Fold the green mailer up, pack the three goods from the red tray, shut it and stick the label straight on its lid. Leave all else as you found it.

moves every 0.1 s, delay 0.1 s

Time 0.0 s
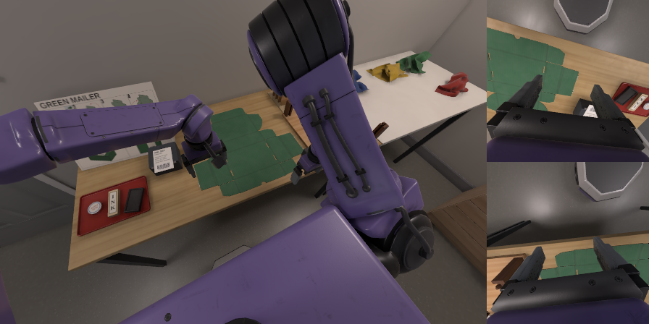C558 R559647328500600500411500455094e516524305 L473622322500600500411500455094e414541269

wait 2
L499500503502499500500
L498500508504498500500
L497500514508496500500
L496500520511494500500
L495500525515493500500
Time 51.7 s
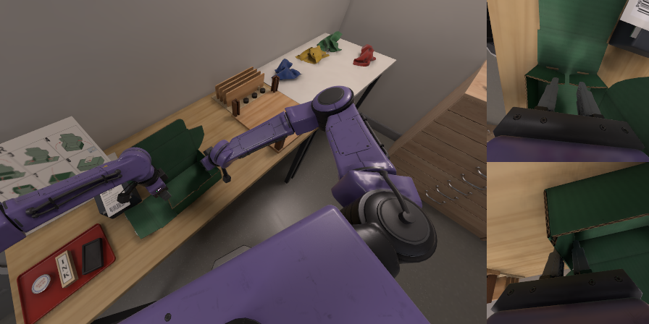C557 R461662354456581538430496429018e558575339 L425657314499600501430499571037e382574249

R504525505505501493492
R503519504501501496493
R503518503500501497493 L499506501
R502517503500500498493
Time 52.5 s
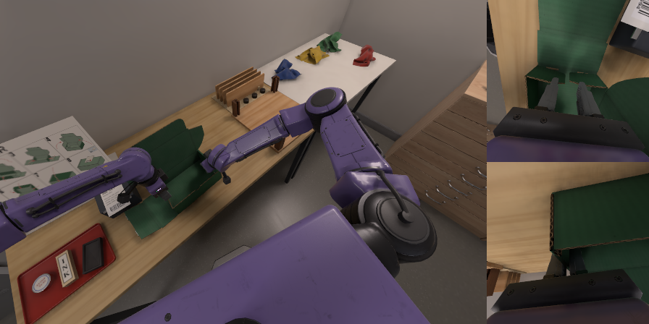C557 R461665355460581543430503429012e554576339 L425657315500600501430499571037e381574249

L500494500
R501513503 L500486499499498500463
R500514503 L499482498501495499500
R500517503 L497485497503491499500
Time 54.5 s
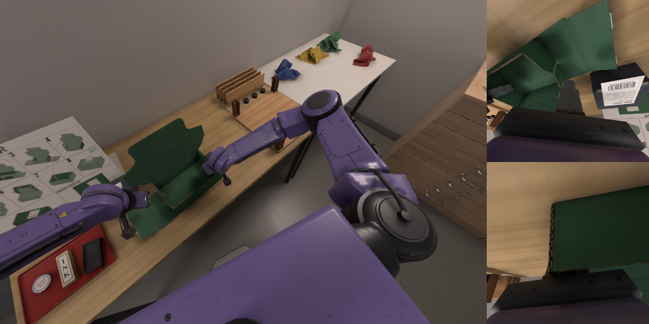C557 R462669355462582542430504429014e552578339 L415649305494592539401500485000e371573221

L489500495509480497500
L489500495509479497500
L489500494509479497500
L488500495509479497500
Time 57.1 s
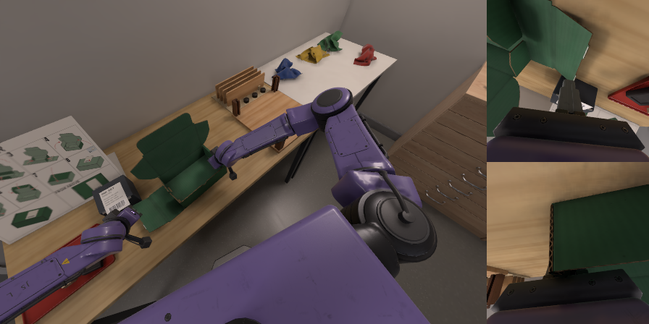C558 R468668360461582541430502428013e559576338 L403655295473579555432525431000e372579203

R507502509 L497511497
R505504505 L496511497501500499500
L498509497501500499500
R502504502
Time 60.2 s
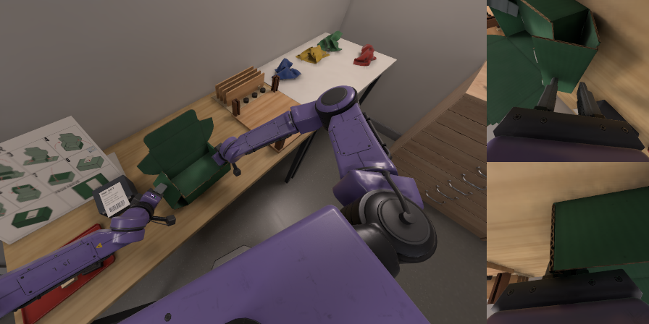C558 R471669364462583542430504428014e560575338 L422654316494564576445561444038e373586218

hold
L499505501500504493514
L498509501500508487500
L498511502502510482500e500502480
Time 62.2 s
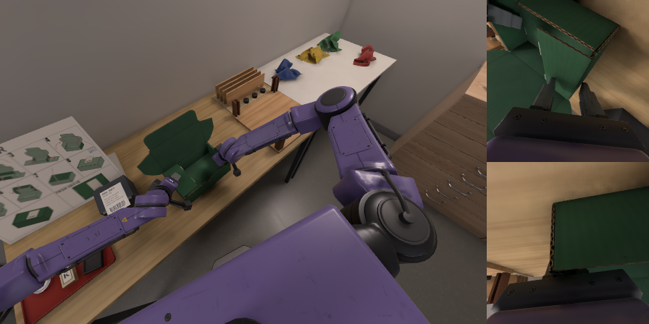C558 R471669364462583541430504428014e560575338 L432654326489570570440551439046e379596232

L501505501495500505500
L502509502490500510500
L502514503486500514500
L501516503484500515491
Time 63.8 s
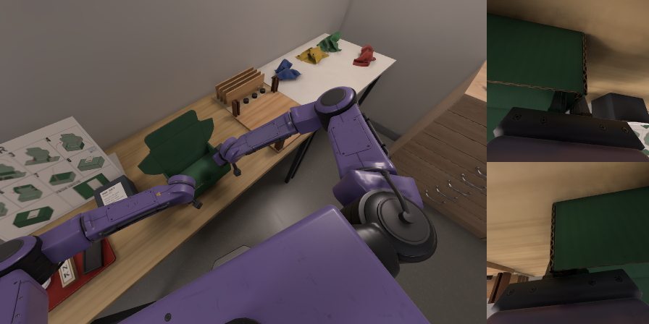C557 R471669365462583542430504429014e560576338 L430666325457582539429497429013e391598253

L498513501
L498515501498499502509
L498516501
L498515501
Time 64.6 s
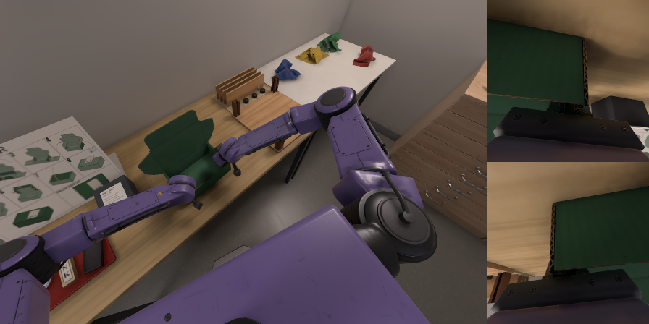C557 R471669365462583542430504429014e560576339 L430669325458583538429496429015e392599254

L498515502
hold
hold
hold
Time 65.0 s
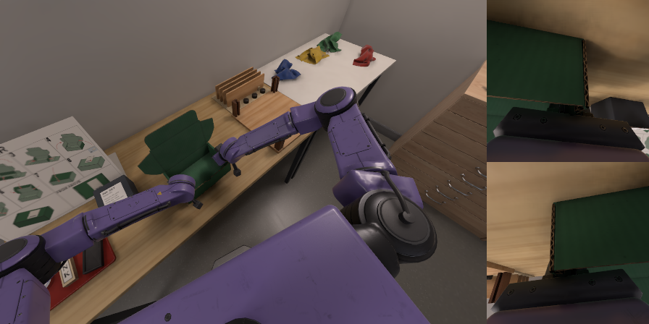C557 R471669365462583542430504429014e560576339 L430669325458583537430496429014e392599254

hold
L498506502501500503510e503506500
L498500502501500503493
L498499502501500503492
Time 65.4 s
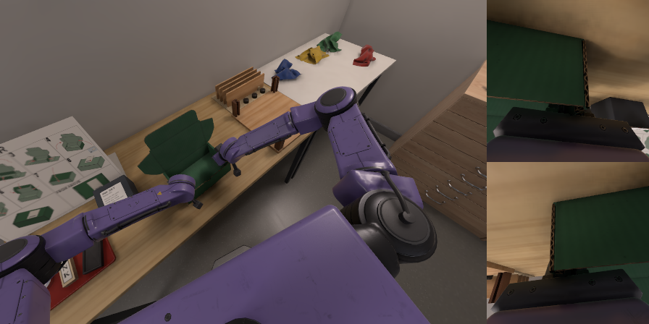C557 R471669365462582542430504429014e560576338 L430669325458583536430496429022e392599254

L498499502501500503493
L498500503501500504493
L498501502500500504493
L498504502
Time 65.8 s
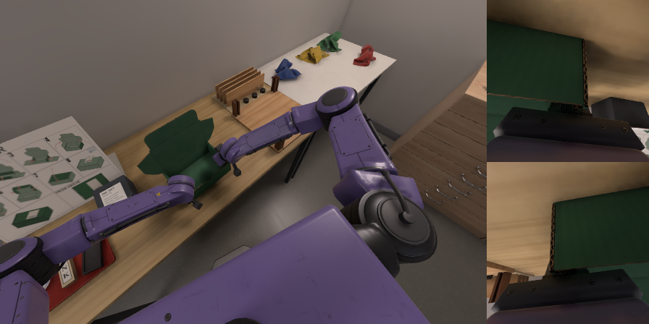C558 R471669364462582542430504429014e561576338 L431669324459583538429497429013e391599253

L498506502499500504509
L498506502
L498507502
L499510502501499503507
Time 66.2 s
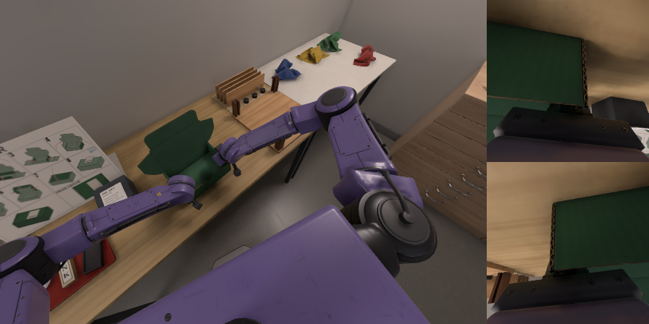C558 R471669364462583542430504429014e560576338 L430669325459583537429496430014e392599253

L499514502
L499515502
hold
hold
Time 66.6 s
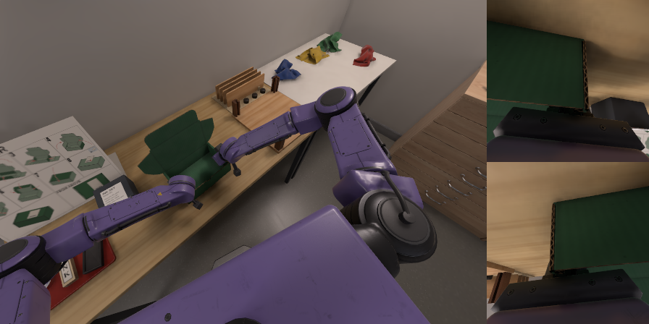C557 R471669365462583542430504429014e560576339 L430670325458583538429497429015e392599254

hold
R498504500
R497504500
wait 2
R498503502 L499506502
R499502503502502500500 L499501503500501503500
R503501501502506500500 L497500506500505503500
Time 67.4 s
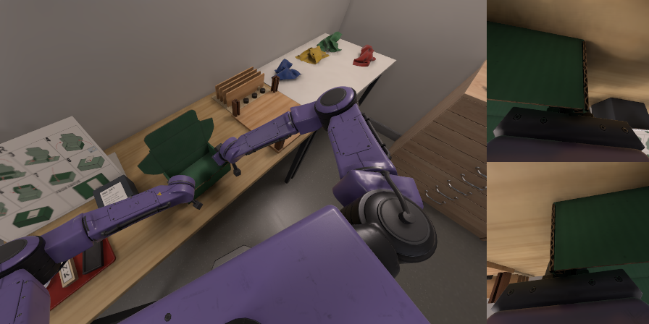C557 R471669365462582542430504429014e560576338 L430669325459583537429497429014e392599253

R508501496502511500500 L495499509500510503500e497498497
R513502490501516500500 L494500512501515503500
R516502485501518499500 L493500513501518503500
R515503483501518499500 L493501513501518502500
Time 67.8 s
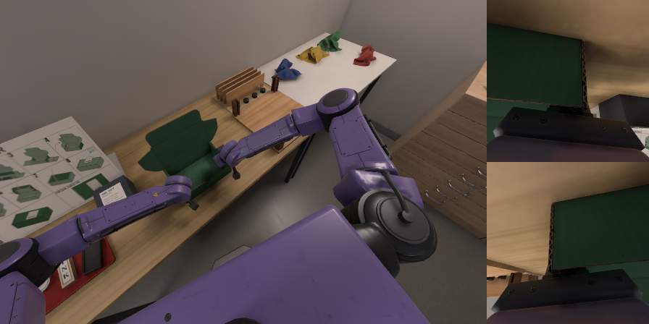C558 R474669362467582547421504438014e562577337 L429669327463583542421496439014e390598251

R513503485501516499520e499510499 L494501513500516502520
R508503490500511500500 L496501509501510501500
R504502494 L498500505
hold
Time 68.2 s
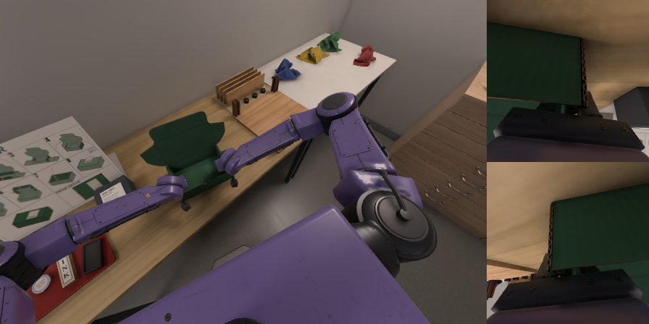C558 R478669358476582552412504453034e562579337 L428669331471582549412496453034e388595250

R501502499500500500500
hold
hold
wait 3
R500495500 L499490501501500499500
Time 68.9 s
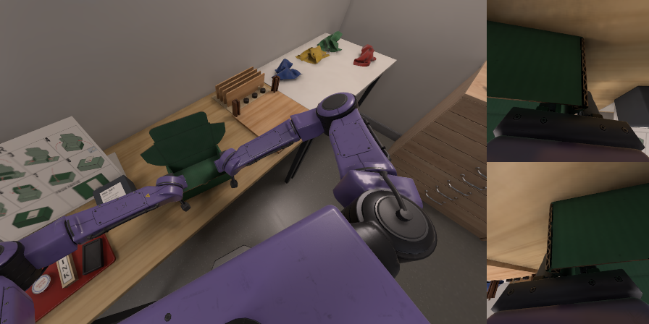C558 R478669358476582552412504453034e562579337 L428669331471582549411496454034e388595249

R500487500500500501500 L499477501
R500474500500500502500 L500459501501500498500e491485495
R500465499499500502500 L500449499501500498537e489481493
R499458499499500502500 L495448492499499497500e486478488
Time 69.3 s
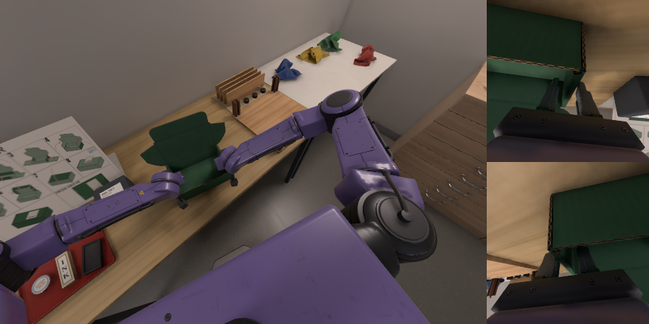C558 R478663357475582552412503453034e564577337 L428660331472582550411498454034e386592248

R499457500499500501512 L487456483497500497500e483479480
R501462501499499501500 L475473470493500495500
R504469502499498501500 L465488459491500494500
R507477503500493501500 L459498451489500494500
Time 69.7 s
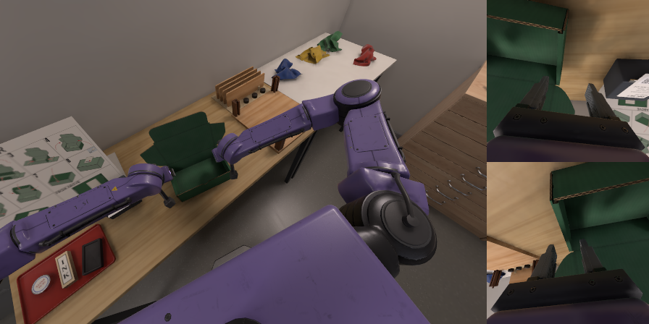C558 R478649357473582551412500453046e569570336 L423646324476585546411500454071e380585241

R509483503501488502500 L458501447488500494500e481488442
R512487504501484502500 L457501447487500494500e486489442
R515489505501483502500 L457501447487500494500e490490440
R515490506501483502500 L457501447487500494500
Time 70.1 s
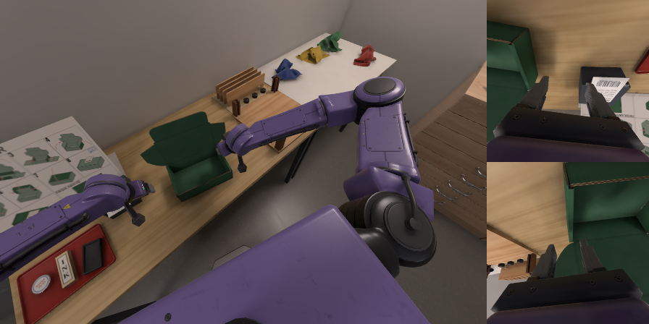C558 R482643359464581547420499441046e578567334 L408646307482592534411500454071e373580222

R516490506501483502500 L457502447487500494500
R515490506500483502500 L457502447487500494500
R516490505500483501500 L457501447487500493500
R516490506500483501500 L457500447487500493500
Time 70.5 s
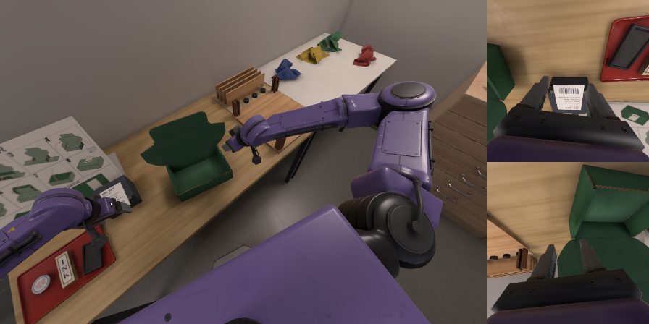C558 R487639361454580539434498425046e589566329 L394646289489597521411500455071e372576202

R516490505501483502500 L458501447487500494500
R516490505501483502500 L460501450488500495500
R516490505501483502500 L464501455489500495500
R516490505501483502500 L472500466492500496500
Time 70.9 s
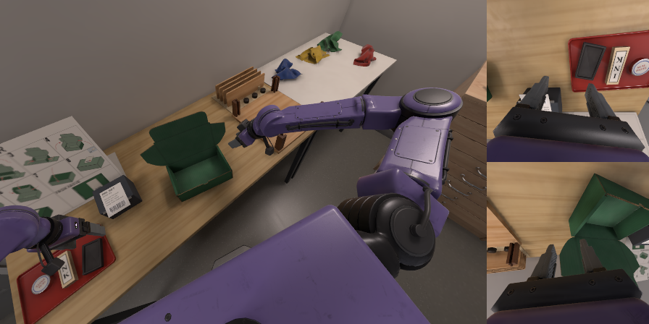C558 R493636362445578529450498413046e598566323 L380646271496600507410500455071e375573187

R514491505501485502500 L480500476494500497500
R509494503501490501500 L489500487
hold
R501500501500498500500 L499500498499500500500
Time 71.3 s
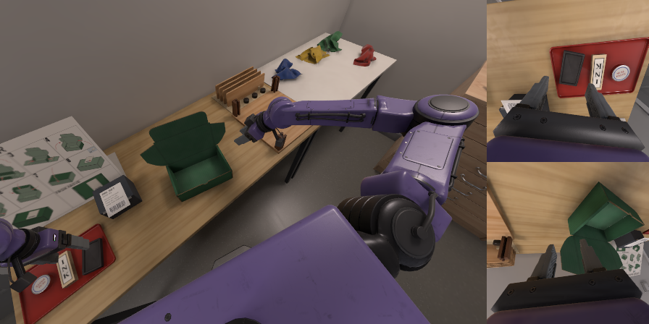C558 R497633364440577521464498407046e603567318 L373646263500600501410500455071e377572181

hold
hold
hold
L500511500500500500495
L499523500
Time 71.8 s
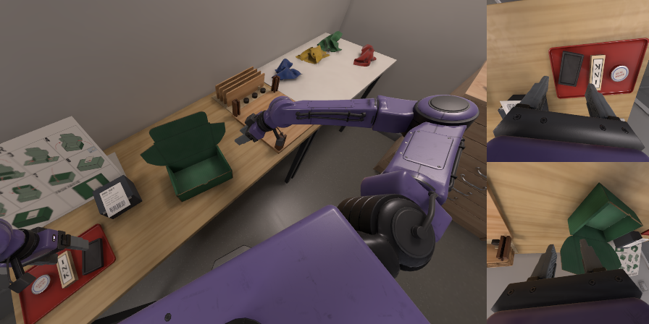C558 R497633364439577520465497406046e603567318 L373646263500600500410500455071e377572181

L498537500
R500500500 L498542500
L499542499
L499538499
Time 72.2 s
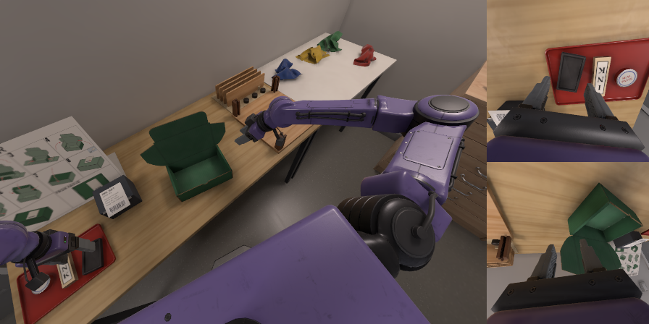C558 R497633364440577520465497406046e603567318 L372656263500600500411500455066e376574184

L500533500
L500529500
L500519500
hold
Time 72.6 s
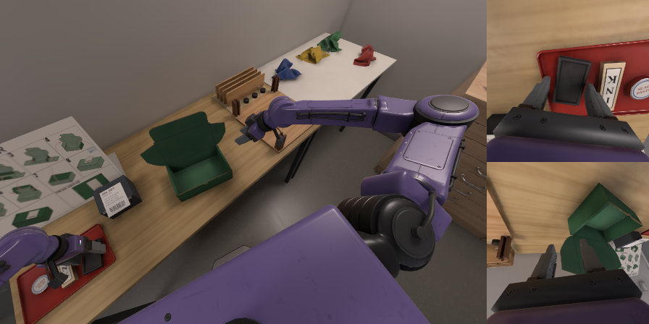C558 R497633364439577520465497406046e603567318 L372668263500600500410500455066e374576188

L500511499500500499460
L500511499500500498460
L500511500501500497460
L498502501500500500500
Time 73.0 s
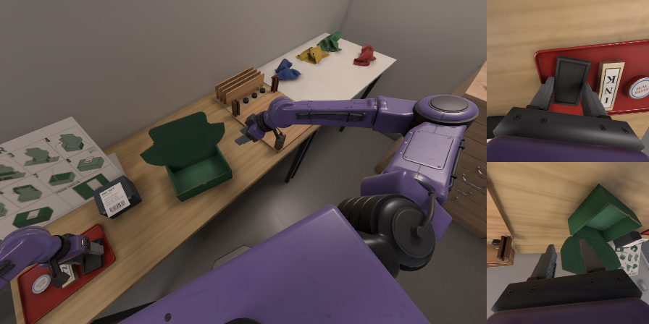C558 R497633364439577520465497406046e603567319 L371668263497600499411497455042e373576189

L498496502501500500517
hold
hold
L499499500500500500500
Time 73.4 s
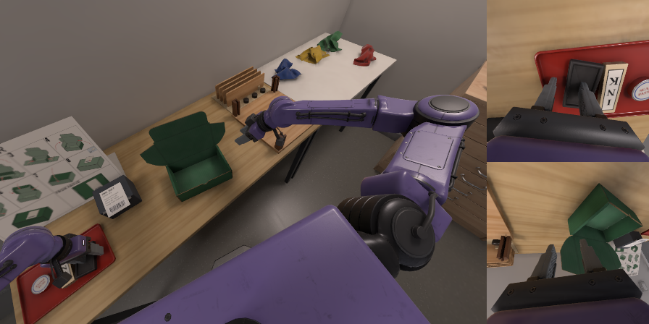C558 R497633364439577520465497406046e603567318 L372669263498600499411497455043e374576189

L500499500500500500523
L500491500
L501480500
L500463499500500499500
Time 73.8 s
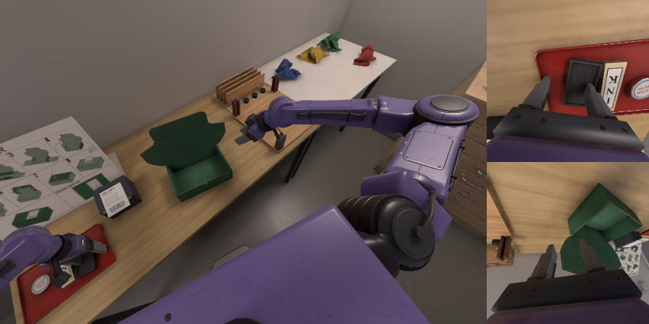C558 R497633364439577520465497406046e603567318 L372668263498600499411497455066e374576189

L501450498501500498500
L501448498
L501455499
L501470499500501499500
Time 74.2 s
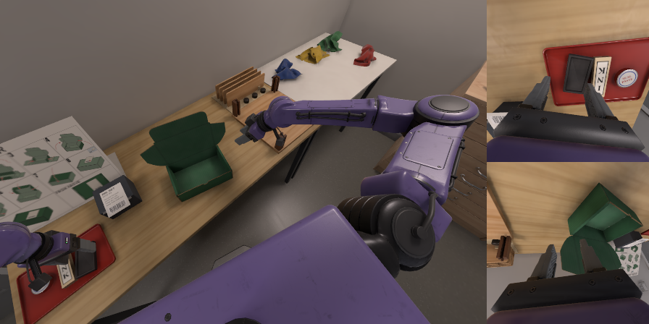C558 R497633364439577520465497406046e603567318 L372653263499600500411499455066e376573183

hold
hold
hold
hold
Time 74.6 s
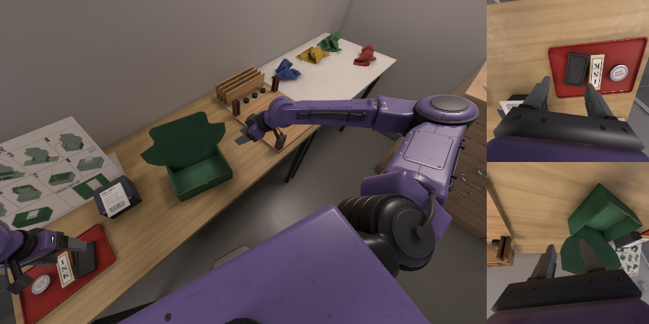C558 R497633364440577520465497406046e603567318 L372646262500600500410500456066e377573180

L500500500
hold
L499500500
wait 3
L494511504500499500500
L488522509
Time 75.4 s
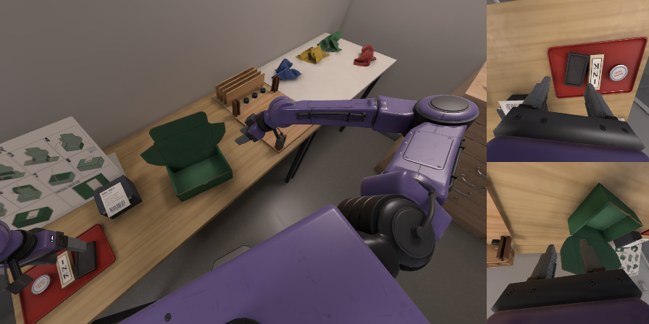C558 R497633364439577520465497406046e603567318 L372646263500600500410500456066e377573181

L484532512499498500500
L482533514
L483533514500498500500
L484531513
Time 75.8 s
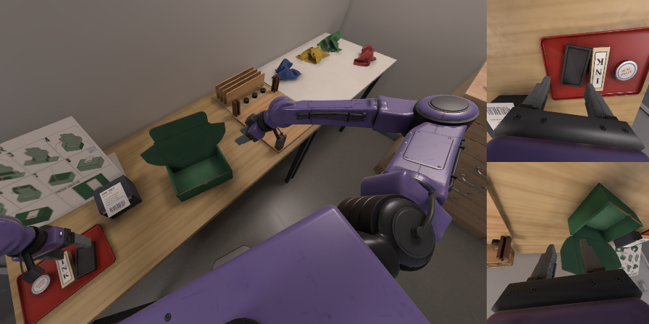C558 R497633364440577520465497406046e604567318 L367656266500600499411500454066e375574187

L489522509
hold
hold
hold
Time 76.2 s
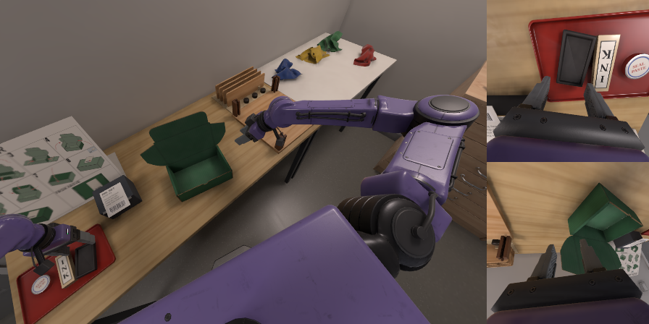C558 R497633364440577520465497406046e604567318 L363663269500600499412500453066e373575193

hold
hold
L499507500
L499514501
